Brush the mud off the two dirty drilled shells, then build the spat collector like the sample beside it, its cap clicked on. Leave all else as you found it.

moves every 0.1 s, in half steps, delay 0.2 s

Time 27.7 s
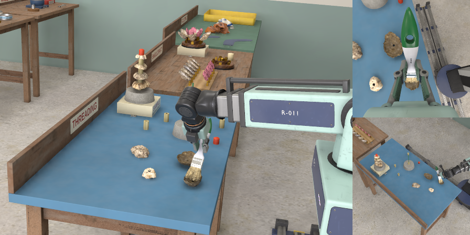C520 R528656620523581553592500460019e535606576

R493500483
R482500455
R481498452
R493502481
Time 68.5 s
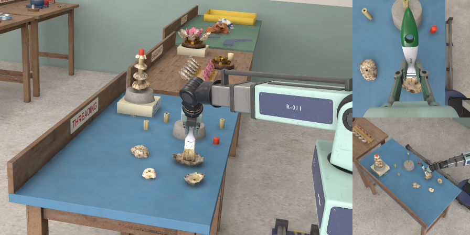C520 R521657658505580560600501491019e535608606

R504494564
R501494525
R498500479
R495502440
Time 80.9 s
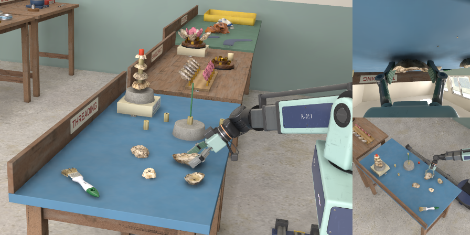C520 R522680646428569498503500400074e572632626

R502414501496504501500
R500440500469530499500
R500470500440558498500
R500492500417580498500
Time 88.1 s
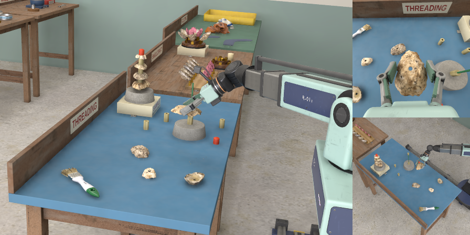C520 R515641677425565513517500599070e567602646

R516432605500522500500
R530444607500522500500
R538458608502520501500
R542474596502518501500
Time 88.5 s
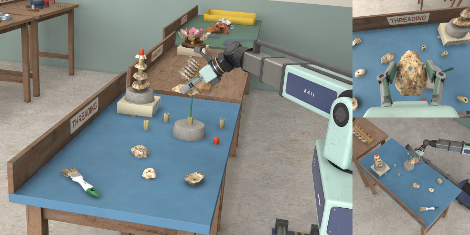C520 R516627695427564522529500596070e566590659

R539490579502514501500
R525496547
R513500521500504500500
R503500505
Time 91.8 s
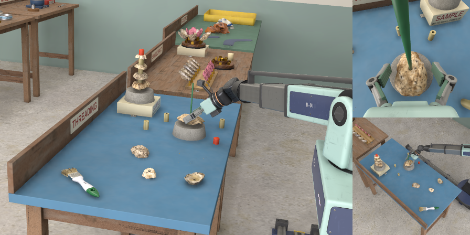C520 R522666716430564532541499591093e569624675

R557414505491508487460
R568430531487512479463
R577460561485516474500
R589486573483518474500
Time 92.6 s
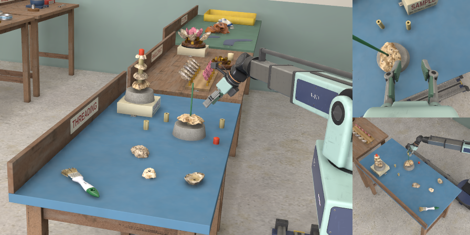C520 R544653728449581530553502585050e578605685

R561572548486514477500
R544564534489512482500
R524542518
R510522507498504493500
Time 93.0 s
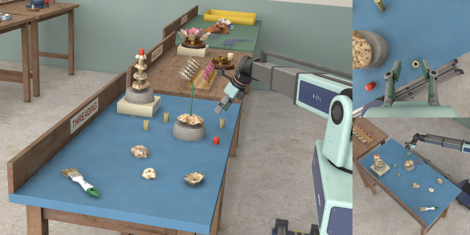C520 R557664739465590527561501579050e582609698

hold
hold
hold
R496518499499500502500
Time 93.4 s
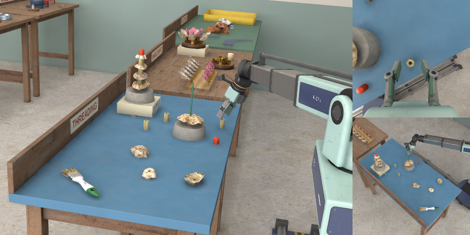C520 R559668740469591526563499577050e582613701

R495536496
R495546496
R496542499
R498528499
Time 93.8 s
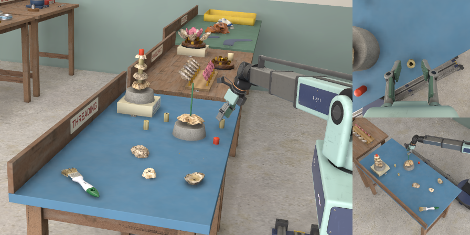C520 R559672740468591526563500577050e581615701

hold
R500504500
hold
hold
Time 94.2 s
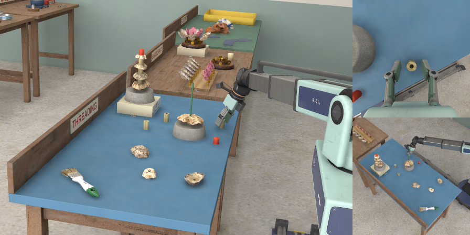C520 R558676740468591526563500577050e581620701

R500500500500498500462
hold
hold
hold
hold
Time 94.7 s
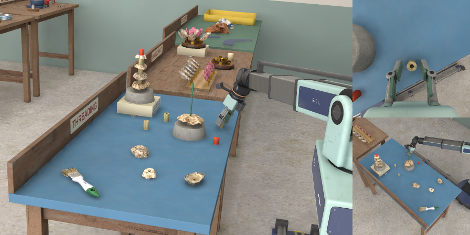C520 R558677740468591526563500578034e581620701

hold
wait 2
R497454497
R490408493
R478376483500502500500
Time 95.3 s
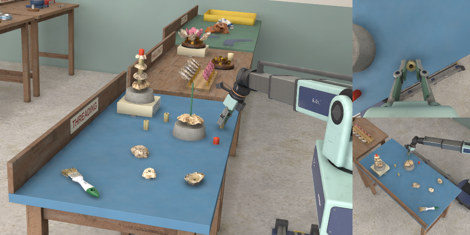C520 R558676740468591525563500578019e581620701

R466376475
R457380470
R454380467
R450382464
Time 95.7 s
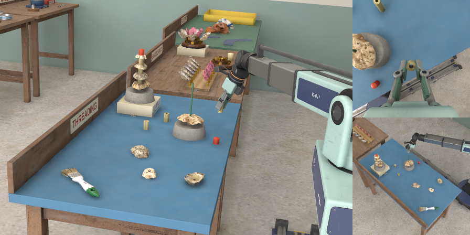C520 R554656737468591526563500577019e578604699

R447384463
R442390457500502500500
R431400452
R419420442
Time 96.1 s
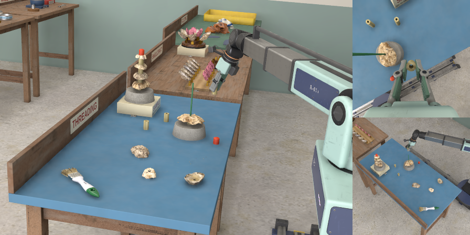C520 R545635731469591526563500577019e571586693

R410442437
R414468438
R426488448
R454500467
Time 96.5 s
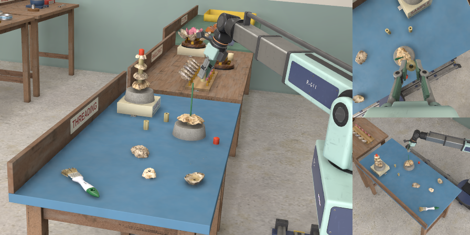C520 R531621720469591526564500577019e559572683

hold
hold
hold
hold
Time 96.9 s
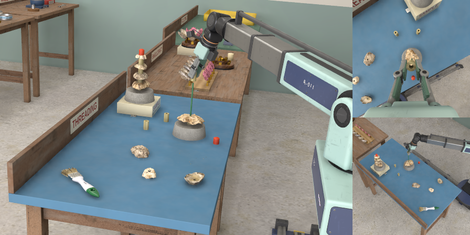C520 R523621715469591526564500577019e551571677

hold
R500512500
R500526500
R499540502
R499548502
R500566500500502500500
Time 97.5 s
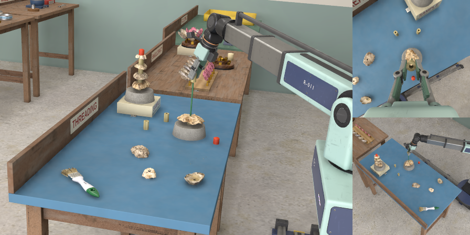C520 R523622715469591526564500577019e551573677

R500584500
R500602500
R500608500
R500600500
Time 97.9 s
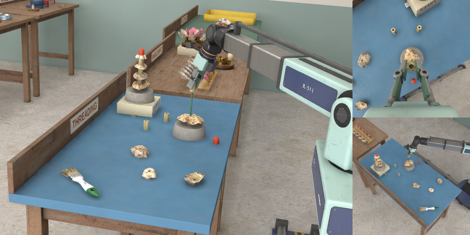C520 R523633715469591526565500576019e551582677

R501586498
R500566500
R500546500
R500526500
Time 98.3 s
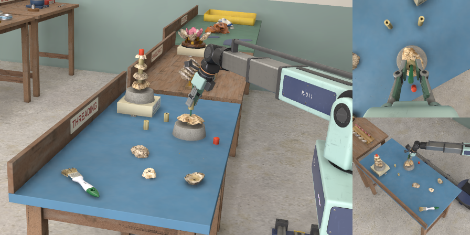C520 R523651715469591526565500576019e551598677

hold
hold
R500506500500500500525
hold
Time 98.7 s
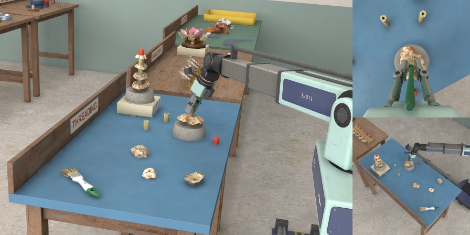C520 R523657715469591527565500576020e551603677

hold
hold
hold
hold
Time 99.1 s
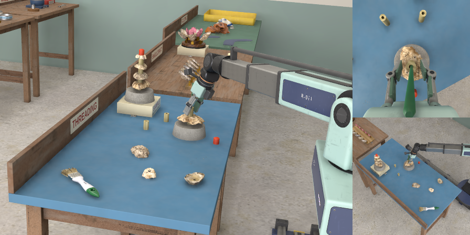C520 R523658715469591527565500576045e551603677

R520470481504488495540
R541446462509474490540
R552448447518450481540
R547472443528430471540
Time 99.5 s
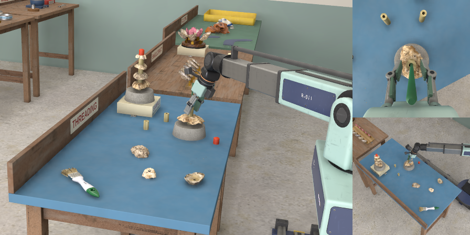C520 R525655714469591527562498579045e551602676

R538496445533416466531
R529502446534412464500
R513506450532410464500
R491512453530410463500
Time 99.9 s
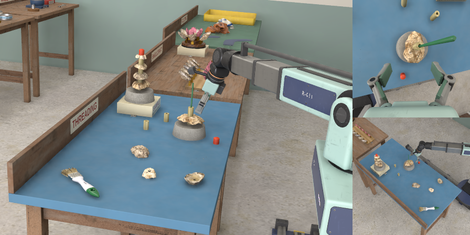C520 R533650704473591530522476595091e557596665

R473516458528408463500
R462518459526408462500
R458520460526408462500
R456520459524408463500
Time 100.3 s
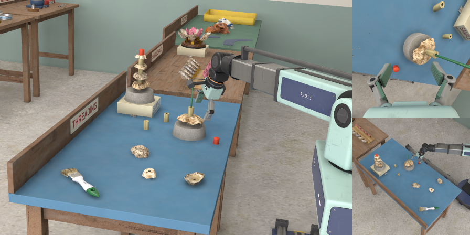C520 R531652696476592532463461584091e556598655

R456518459524408463500
R456518459524408463500
R456520459524406461500
R458520460524406461500
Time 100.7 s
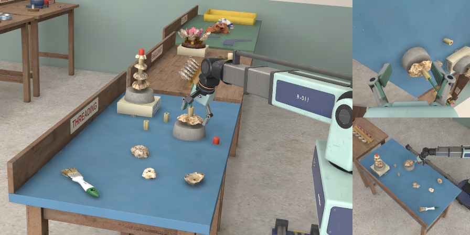C520 R523656688479592534413466537091e547601647

R457518462522408461500
R455518461522408463500
R455518461522408463500
R456518459522408463500
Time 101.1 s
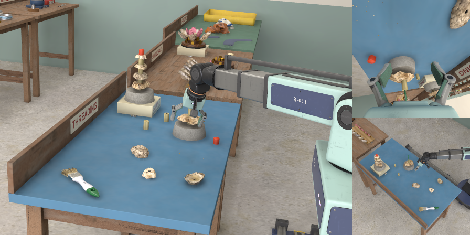C520 R515659681481592535403488479091e539604640

R458518460522408461500
R458520460522408461500
R457520462520408460500
R455518461520408460500
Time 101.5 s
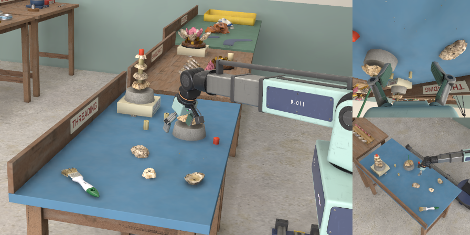C520 R508662674482591537425511435091e534606634

R455518461521408458500
R458518460521408458500
R458518460521408458500
R458518460520408460500
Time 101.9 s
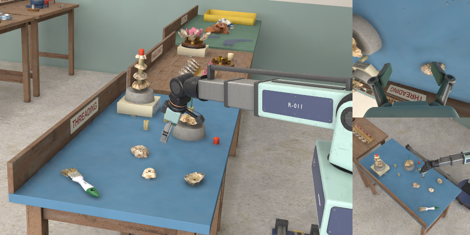C520 R499666667483590539484537408091e525610626

R455518461521408458500
R457518462521408458500
R457518462521408458500
R459518464521410458500
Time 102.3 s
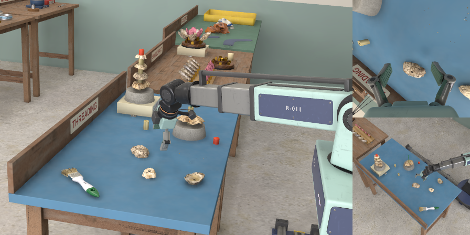C520 R492669660484589542544545422091e518614619

R458516479522410456500
R457512497522412455500
R458506521525412453500
R459502540525412453500
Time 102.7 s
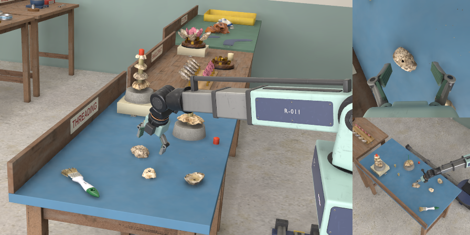C520 R485672655483588544583536459091e514616614

R460500550525414453500
R461500551524420455500
R472500535518444470500
hold
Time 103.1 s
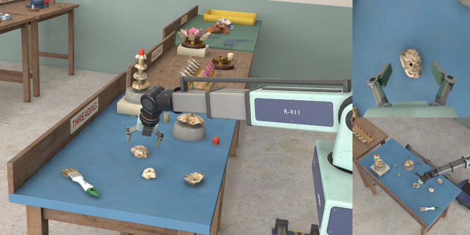C520 R477672663484586549598508518091e504618619

R497500503503492497500
hold
hold
R504518501500496500500
